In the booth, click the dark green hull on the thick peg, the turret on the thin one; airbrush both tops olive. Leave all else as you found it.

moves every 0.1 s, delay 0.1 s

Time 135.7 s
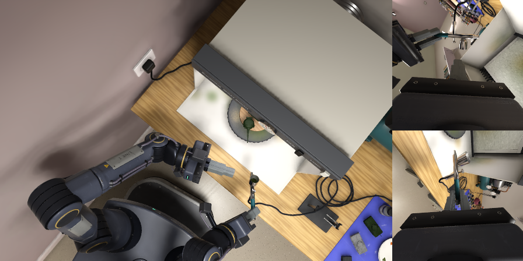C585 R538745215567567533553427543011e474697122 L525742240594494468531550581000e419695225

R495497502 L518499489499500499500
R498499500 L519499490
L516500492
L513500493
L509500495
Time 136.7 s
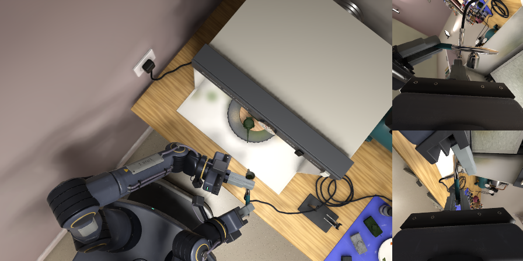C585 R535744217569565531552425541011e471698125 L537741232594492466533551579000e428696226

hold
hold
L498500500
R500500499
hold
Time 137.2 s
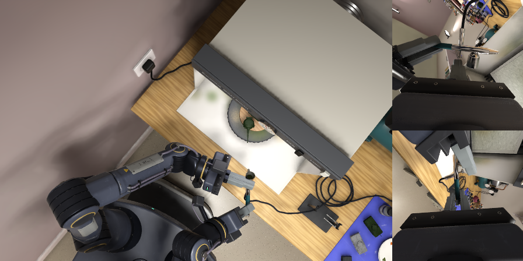C585 R535744217569565531552425541011e471698125 L537741232594492466533551579000e428696226

hold
hold
hold
hold
hold
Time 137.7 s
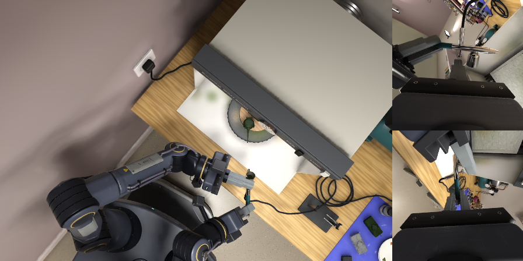C585 R535744217569565531552425541011e471698125 L537741232594492466533551579000e427696226

hold
hold
hold
hold
hold
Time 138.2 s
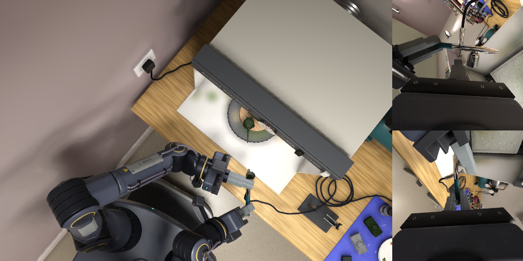C585 R535744217569565531552425541011e471698125 L537741232594492466533551579000e427696226

hold
hold
hold
L500501497
L500503496499501500500
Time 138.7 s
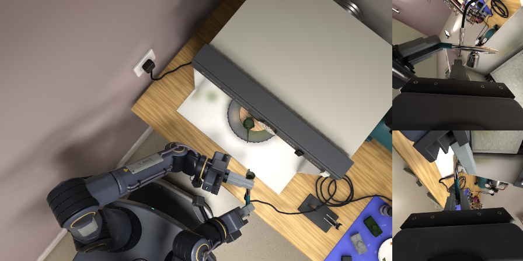C585 R535744217569565531552425541011e471698125 L537741232594492466533551579000e427696226

R499498500 L499505494
L499507494499501499500
L499507493499501499500
R500498500501500499500 L498508494
L498506494
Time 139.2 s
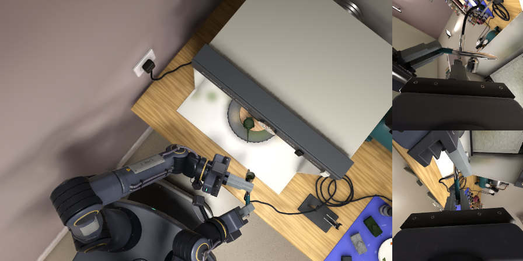C585 R535744217569566530553426542011e471697125 L537744230593490465535552578000e429697227

L498505495
R500495502 L498505496
hold
R500494504 L498504497
L498503498
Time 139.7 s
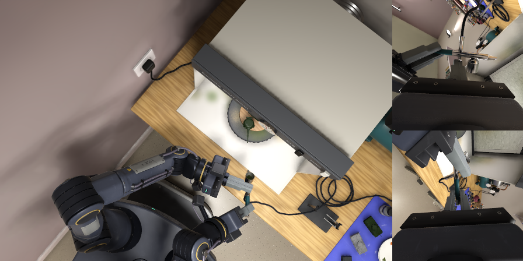C585 R535745217569567529553427543011e471697126 L537745230593489466535552578000e430697227

R500494504 L498503498
R501495505 L499503498
R501495505 L499504499
R500495505 L499504499
R500495505
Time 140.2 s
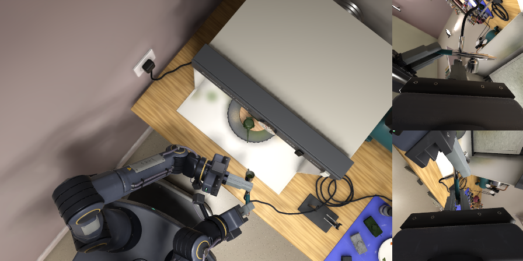C585 R535745218569567529553427543011e471697127 L537745231593489466535552578000e430698227

R500494505 L498503498
L498503498
R501495505 L499503499
R501495505 L499504499
R501495505
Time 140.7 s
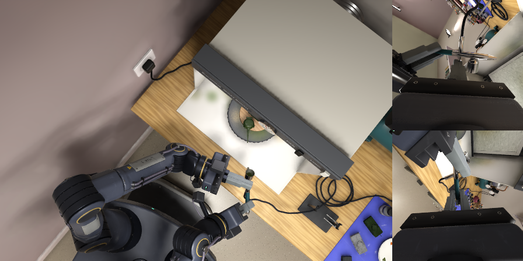C585 R535745219569567529553427543011e471697128 L537745232593489466535552578000e430698228

R500495504 L498503498
R500494505 L499503498
R500494505 L499503499
R500495505 L499504499
R500495505
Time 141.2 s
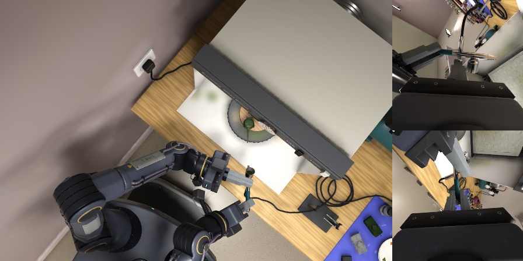C585 R535745220569567529553427543011e471696130 L537745233593489466535552578000e430698228

R500495505e501499500 L499503498
R500494505e501499500 L498503499
Re499501501
R501495504 L499503498
R501495504 L499503498
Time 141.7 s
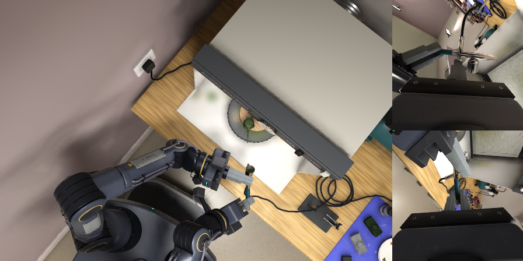C585 R535745222569567529553427543011e472696131 L537745235593489466535552578000e431698229

hold
R500494503 L498503497
hold
hold
hold
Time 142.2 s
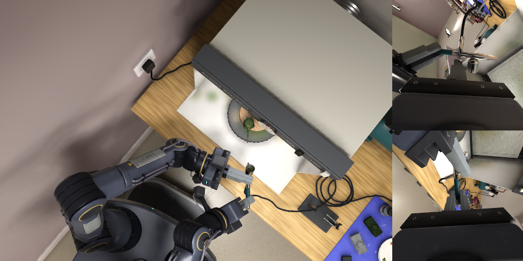C585 R535745222569567529553427543011e472696131 L537745235593489466535552578000e431698229

hold
hold
hold
hold
hold
